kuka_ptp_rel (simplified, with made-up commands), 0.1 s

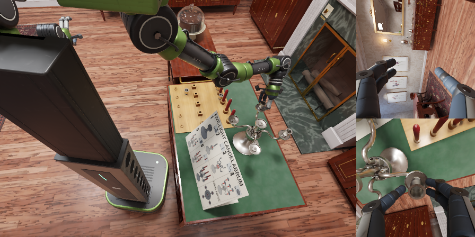R joints 60 41 44 -38 -105 -64, 308 -756 1018, -4 -1 -100, 100 1 -4, 40, tips 0 -29 145, 12 28 146, -12 28 146. L joints 14 -19 140 0 -81 0, 501 325 1233, 95 24 -18, -17 -4 -98, 80, tips 0 49 146, 12 -48 147, -12 -48 147. Torso joints 824. Base. Camera -347 -345 1817, 53 5 -85, 12 -99 2

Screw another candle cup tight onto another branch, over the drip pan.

R: PTP_REL {A1 -0.05, A2 -0.18, A3 0.30, A4 -0.31, A5 0.45, A6 -0.87}
R: GRIP(40.0)
L: GRIP(79.9)
